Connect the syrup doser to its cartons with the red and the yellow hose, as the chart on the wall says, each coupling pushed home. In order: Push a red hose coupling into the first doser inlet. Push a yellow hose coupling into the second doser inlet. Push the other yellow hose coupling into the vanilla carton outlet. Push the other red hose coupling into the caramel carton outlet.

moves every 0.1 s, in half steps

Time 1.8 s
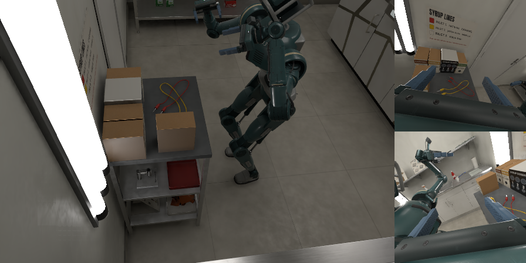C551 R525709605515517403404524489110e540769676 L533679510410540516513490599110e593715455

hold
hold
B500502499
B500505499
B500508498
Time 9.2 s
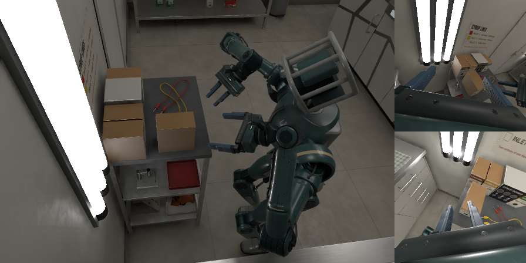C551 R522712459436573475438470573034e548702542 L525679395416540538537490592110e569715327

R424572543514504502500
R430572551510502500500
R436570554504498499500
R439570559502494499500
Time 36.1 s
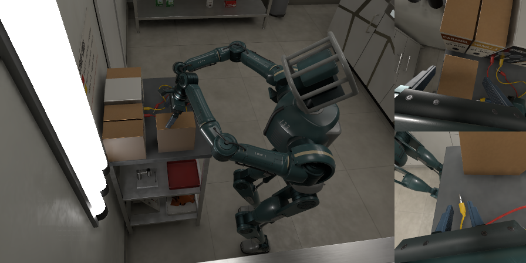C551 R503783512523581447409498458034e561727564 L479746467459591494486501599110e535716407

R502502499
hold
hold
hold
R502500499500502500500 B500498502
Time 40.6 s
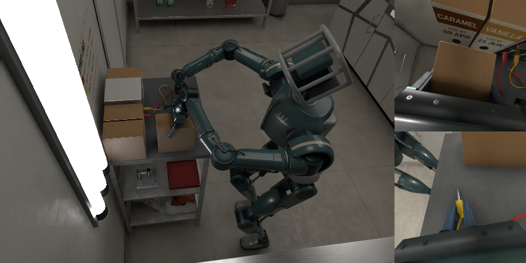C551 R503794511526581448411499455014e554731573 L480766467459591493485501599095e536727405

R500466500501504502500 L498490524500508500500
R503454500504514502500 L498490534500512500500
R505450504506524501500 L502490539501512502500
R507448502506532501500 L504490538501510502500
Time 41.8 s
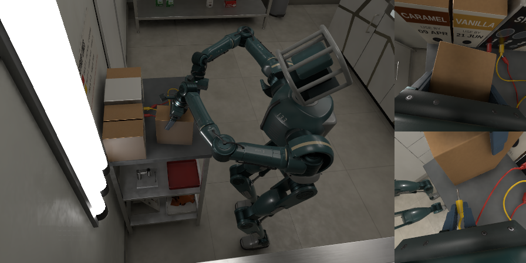C551 R510768512490590458403500523014e571719585 L479766479459591500501501600095e536727413

R522486499510536497500
R522488499509538496500
R522490499509536496500
R522492496509536496500
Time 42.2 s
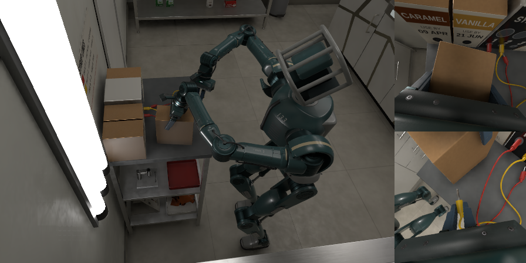C551 R514766511481593468413499549014e573718586 L479766479459591500501501600095e536727413

R522496493509536496500
R522498489506536495500
R522502486506538495500
R522506483508538497500
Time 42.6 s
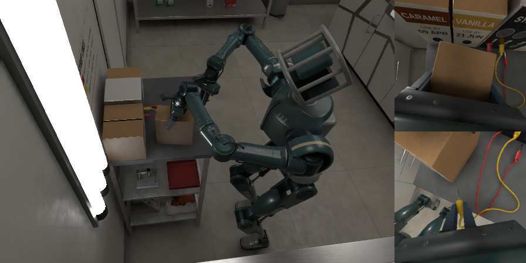C551 R519766508477595480431499572014e571716585 L479766479459591500501501600095e536727413

R523508480508536497500e473478481
R521512474506538498500
R519516468504538499500
R516522462502536503500
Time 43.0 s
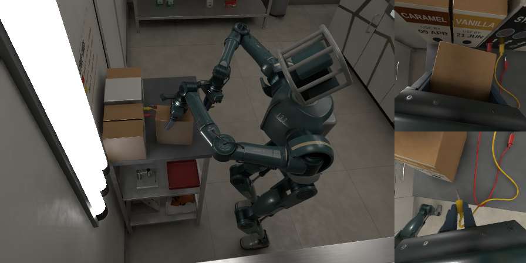C551 R523769502474596491454496589014e563712579 L479766479459591500501501600095e536727413

R514526456503538508500
R513530447503536510500
R510534444501534514500
R506536445502532519500
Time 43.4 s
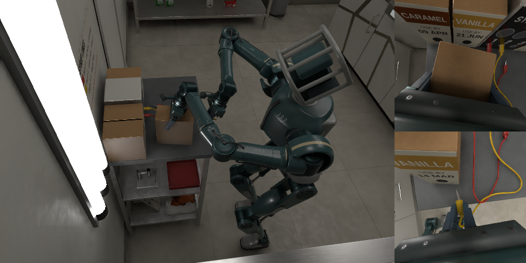C551 R526777490463593501480491598014e549711566 L479766479459591500501501600095e536727413

R504536446501528524500
R501532452501524527500
R501526462499518526500e457514414
R499518473500512520500
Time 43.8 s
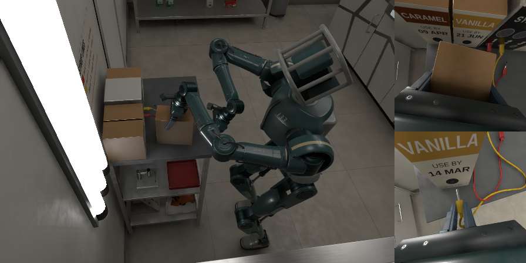C551 R526783480447584509498488599014e536714546 L479766479459591500501501600095e536726413

R499512483499508516500
hold
R502500499
hold
hold
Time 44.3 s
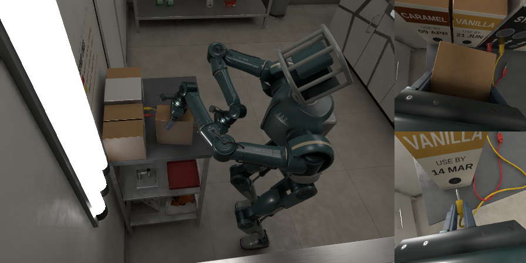C551 R525784479443582510501489599014e533715541 L479766479459591500501501600095e536726413

hold
hold
R493500500 L504504502
R484500499 L504508502
R482500499
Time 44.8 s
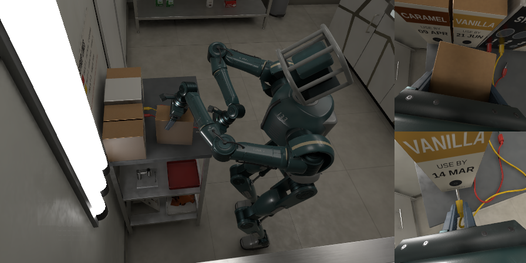C551 R523784479443582510501489599014e534715541 L479766479459591500501501600095e536726414

R481500502
R483500501
R486500501
R486500501
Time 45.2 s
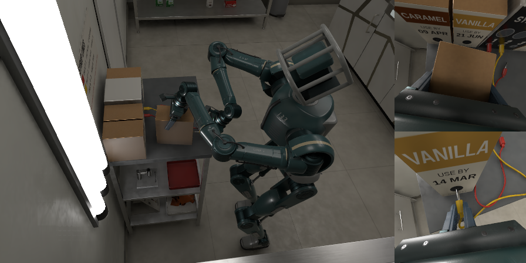C551 R520784479443582510501489599014e534715543 L479766479459591500501501600095e536726414

R486500501
R484500499
R483500501
R481500502
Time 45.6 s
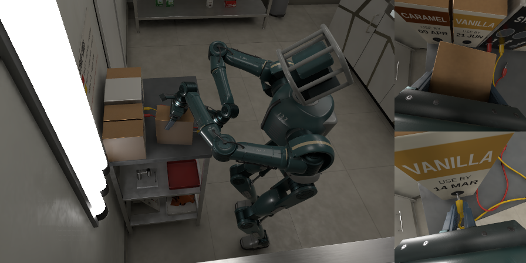C551 R517784479444582510500489599014e534715543 L479766479459591500501501600095e537726414

R478500501
R476500501
R476500501
R471500502
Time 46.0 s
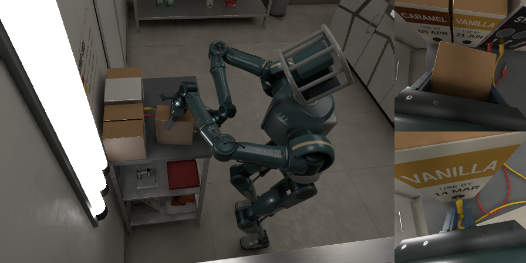C551 R514784479444583510500488599014e535715544 L479766479459591500501501600095e537726414

R467500503
R477500503
hold
hold
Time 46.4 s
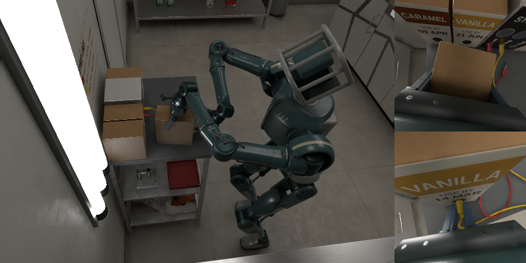C551 R512784479444583510500489599014e535715545 L479766479459591500501501600095e537726414

R493498500e500492500
R501498502
hold
R501498502
hold
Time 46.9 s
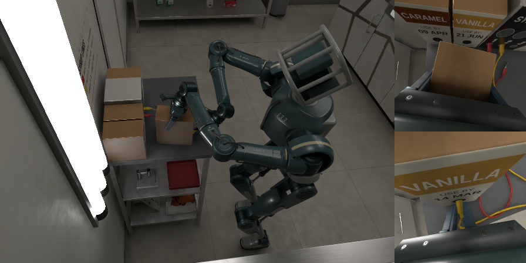C551 R512785479444582509500489599014e535715544 L479766479459591500501501600095e536727414

hold
R501498502501500502516 L504508502500500500515
hold
hold
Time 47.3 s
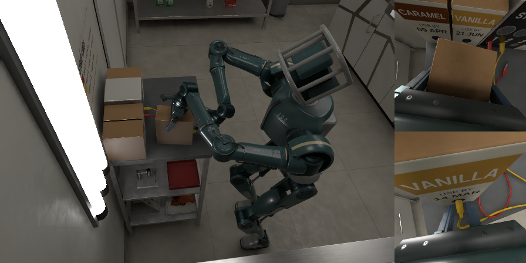C551 R513784479443582510500488599030e535715544 L480767479459591500501501600110e537727414

hold
hold
hold
R508486501 L500484500
R518470504 L500464500
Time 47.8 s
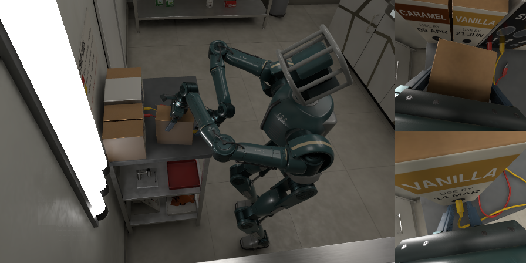C551 R513783479443582510500488599030e535714544 L479766479459591500501501600110e537726413

R523458523499504496500 L500440500
R524456547497510490504 L502426496
R511466574499510488500 L511434472501504502500
R495480592500510490500e558490592 L520448440502506503500
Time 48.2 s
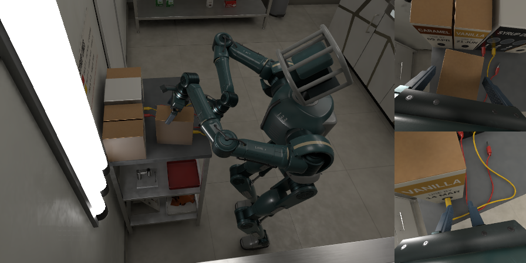C551 R518774489448585512505489599034e541710556 L480751477458591501502500600110e536719411

R474492595498510494500e566500593 L525462418503504500500
R456500591498508497500e566512583 L529476410502504499500
R438506580496506501500e556518563 L532484407500504500500
R423512567495504504500e540520542 L533486405499504498500
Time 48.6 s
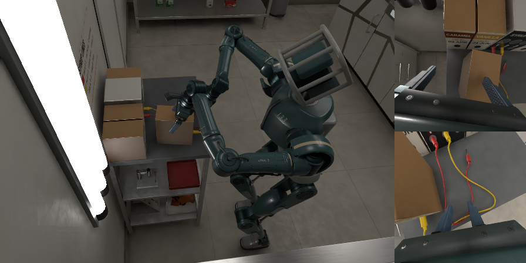C551 R508774509451586512511492599034e556712573 L487745457457590504505499600110e537719389

R414516553495502506500e520518520 L533486405499504498500
R408520545496504508500e505514506 L532488407499504498500
R405522540494504509500 L534488406499504498500
R405522534494502509500 L534488406
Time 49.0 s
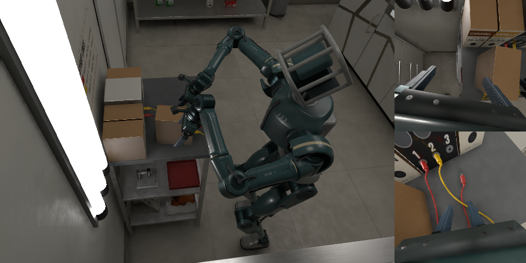C551 R488778520447584510513496599034e558716576 L494741437457590505509499600110e543721370

R414520533497502510500 L535486408500502500500
R422520529496502508500 L540488407500504500500
R440516520498502507500 L541490408
R458510512499500506500e486504488 L539488410497502500500
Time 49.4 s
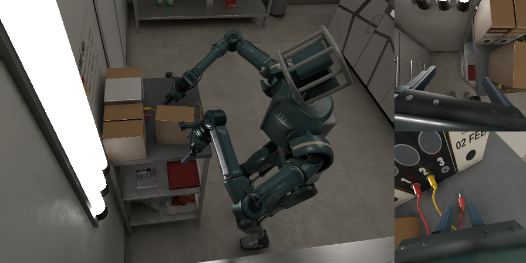C551 R472782527443582509515499599034e555719574 L502738416457590506511499599110e554722352

R478504504498500504500e492498493 L539488410
L540490411500502500500
L538492418500502500500
L533492427498500501500
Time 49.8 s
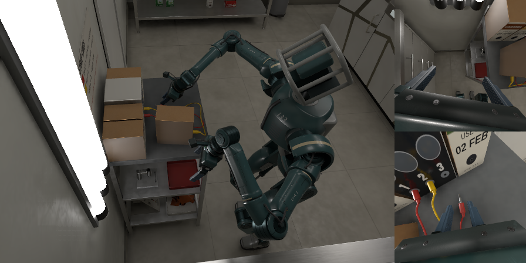C551 R469783528442581509515500599034e554719573 L511736396456590506512500599110e570723338

L525492443498500501500
L520494460
L510498480
hold
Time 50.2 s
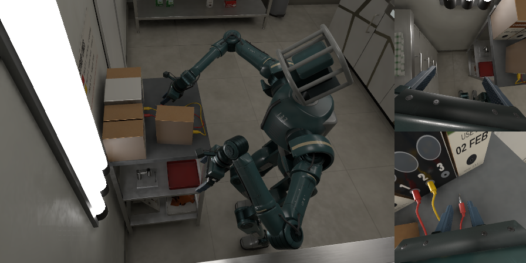C551 R469783528442581509515501599034e554719573 L515735387456589505513500599110e579723333

hold
R500516500500498500500
R500532500
R498536501500498500500 L500500500
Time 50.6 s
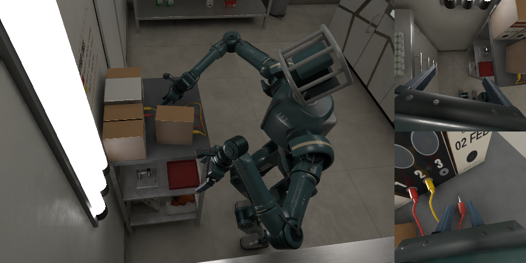C551 R469786528442581508514500599034e554720573 L515735387456590505512500599110e579723333

R498532501
R500528500
R502524499
R500516500
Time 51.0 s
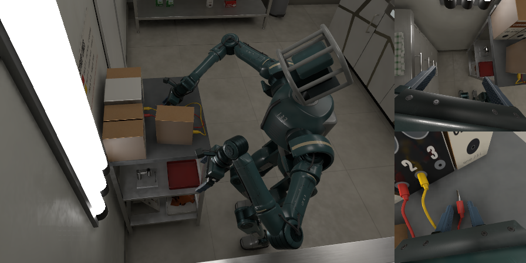C551 R469792528441581508514500599034e553723572 L515735387456590505512500599110e579723333

hold
R500502500
R500500500500500500466
R500500500
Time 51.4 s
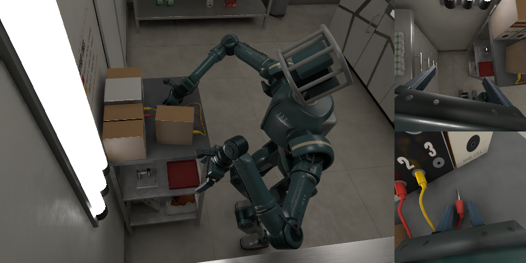C551 R469793528442581508514500599029e552723572 L515735387456590505512500599110e579723333

hold
hold
hold
hold
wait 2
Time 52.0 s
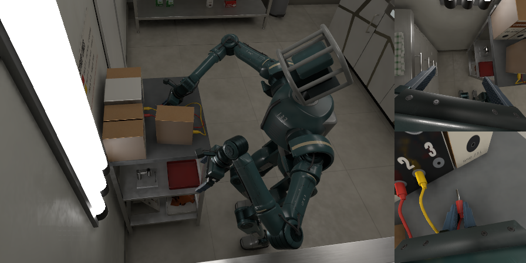C551 R469793528442581508514500599014e552723572 L515735387456590505512500599110e579723333

R500484500
R502464499501498502500
R508440497504494509500e514476512
R514420489507488515500e526468521
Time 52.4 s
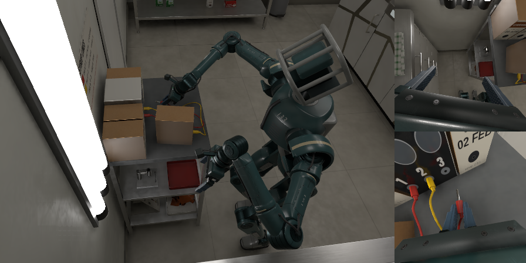C551 R470783527437578507510499599014e554720574 L515735387456590505512500599110e579723333

R520410477508486517500
R520408467509486516500
R512408456508484517500
R500412444506482518500
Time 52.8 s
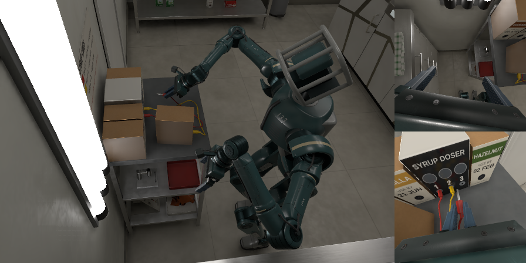C551 R473763519427568504499493600014e559715576 L515734387456590505512500599110e578723333

R485422434507482520500e478470474
R466432425507484522500e465468461
R449446423504484522500
R441458422503484520500
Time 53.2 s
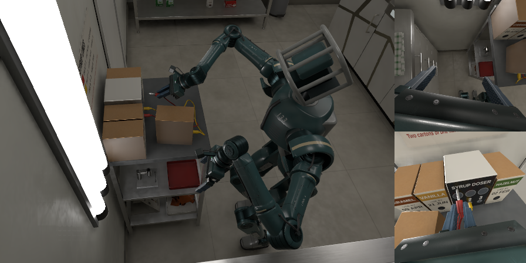C551 R465749503417556497488487598014e552709569 L515735387456590505512500599110e578723333

R438470422503484520500
R438478419503486518500
R443482412504488515500e455500431
R455488408505490514500e457494420
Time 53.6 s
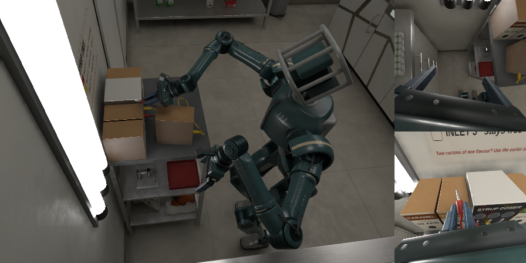C551 R452744484411545490480482596014e541709555 L515734387456590505512500599110e578723333

R478494406510494507500
R506500405514498502500
R534510413518504494500
R557520424520508487500
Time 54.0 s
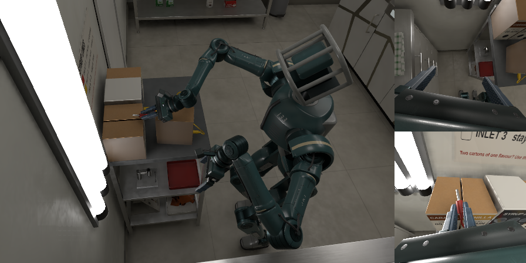C551 R455745464412548496480471593014e534707536 L515735387456590505512500599110e578723333

R570530437522512483500e489482420
R574542451523514480500e493488422
R567558466522516476500e494504429
R558574481521516474500e493520435
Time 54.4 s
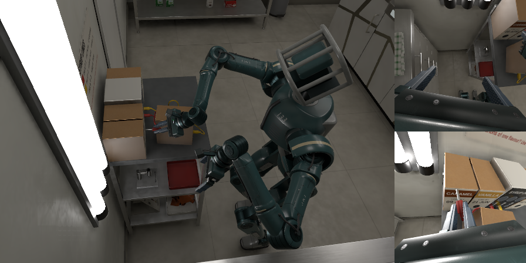C551 R469756454421560514484458589014e532705519 L515734387456590505512500599110e578723333

R541588494519516475500e493534445
R522598506517516477500e494546452
R504596515513514480500
R491584517509510486500
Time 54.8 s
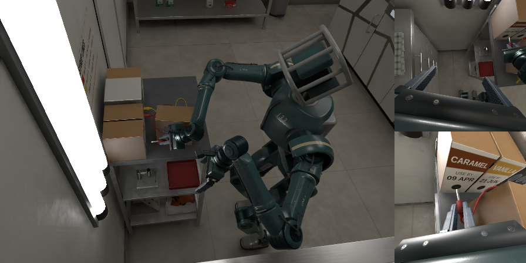C551 R473776456434569530486450585014e530714509 L515735387456590505512500599110e578723333

R487562515506506491500
R487544513505504494500
R492520506
R498506501
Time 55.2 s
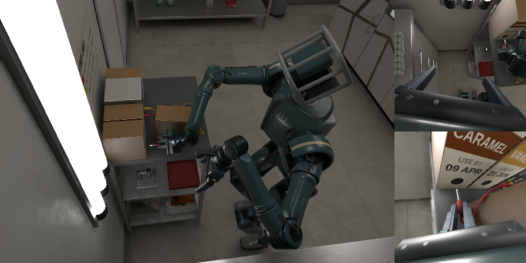C551 R471784458438571533486448584014e530721506 L515735387456590505512500599110e578723333

hold
hold
R493498500
R484498502
R484500502
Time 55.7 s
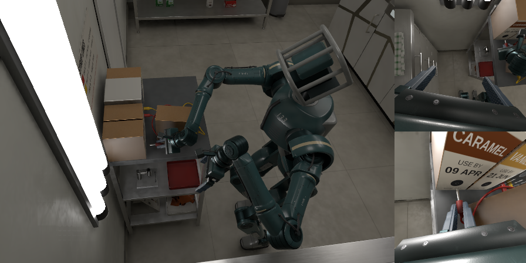C551 R469784458438571533486448584014e530721506 L515735387456590505512500599110e578723333

R484500502498498501500
R486498501
R486498501
R486500498
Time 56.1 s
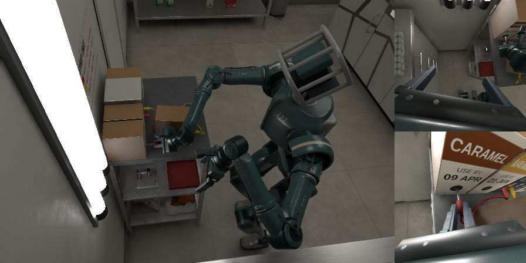C551 R466784458437571532486449585014e530722506 L515735387456590505512500599110e578723333

R485500497
R483500498
R482500496
R480500497
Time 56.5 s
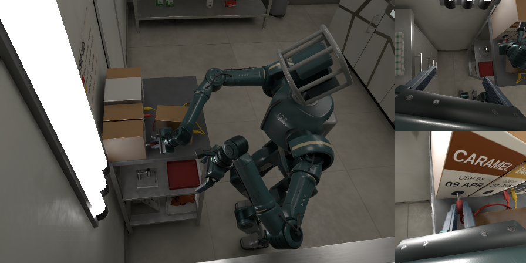C551 R463784458438571533486448585014e530723503 L515734387456590505512500599110e578723333

R478500497
R475500497
R472498496
R469498496
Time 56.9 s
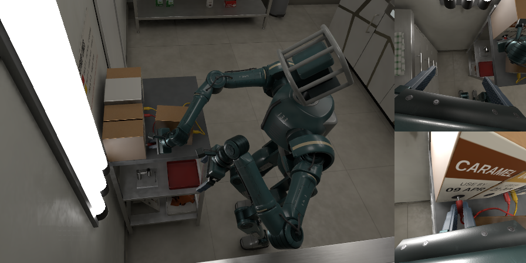C551 R460784457439571534486448584014e531724501 L516734387456589505512500599110e578723333

R468498497
R475498497
hold
hold
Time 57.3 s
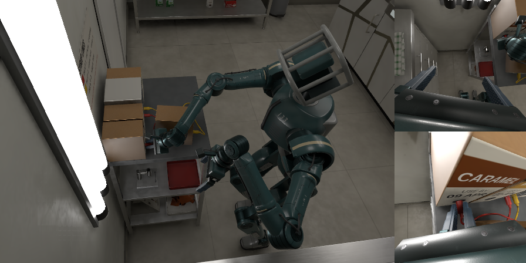C551 R457784457439571534486448585014e531725499 L515734387456589505512500599110e578723333

hold
R487498500
hold
R483498498500496503500
R480498497
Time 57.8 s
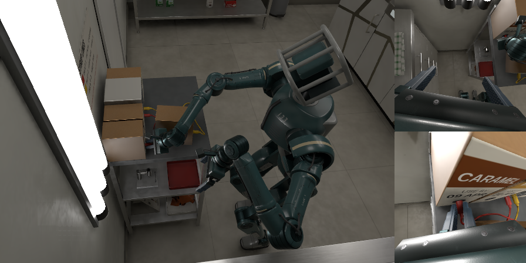C551 R457784457439571534486448584014e531725499 L515734387456589505512500599110e578723333

R479498499
hold
hold
R489498498
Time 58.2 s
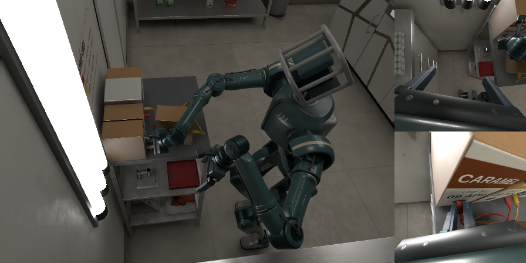C551 R457784457439572534486448584014e531726498 L516734387456589505512500599110e578723333

R500498500
hold
hold
hold
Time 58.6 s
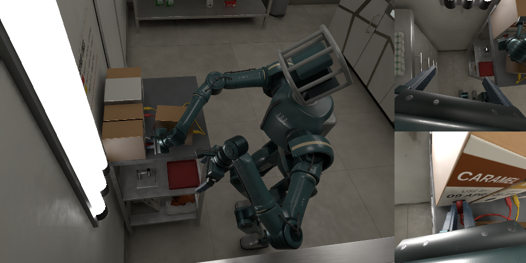C551 R457784457437571533486448584014e531725500 L515735387456590505512500599110e578723333

hold
R500498500500498500516
hold
hold
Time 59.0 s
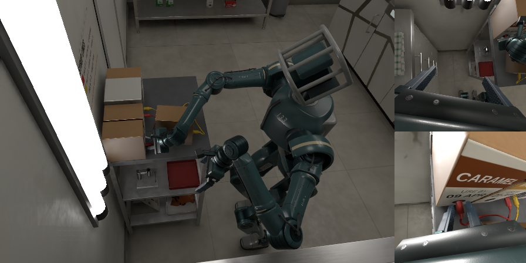C551 R457784457437571532485448584030e531724500 L515735387456590505512500599110e578723333

R502502499
hold
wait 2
R508486501
R518466501500502500500
